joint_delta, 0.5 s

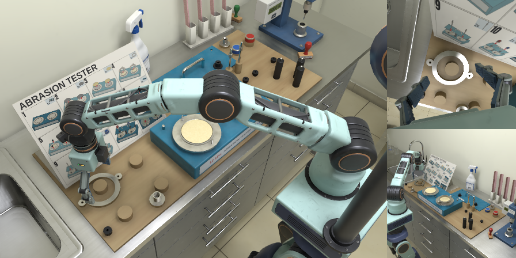R joints -42 62 4 49 -3 70 9, 520 457 62, -1 0 -100, 58 -82 0, 128. Torso joints 426. Base. Camera -91 670 1002, 46 -46 -76, -70 -72 1

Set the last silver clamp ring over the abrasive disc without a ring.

R497518500500500482503500 B500500500
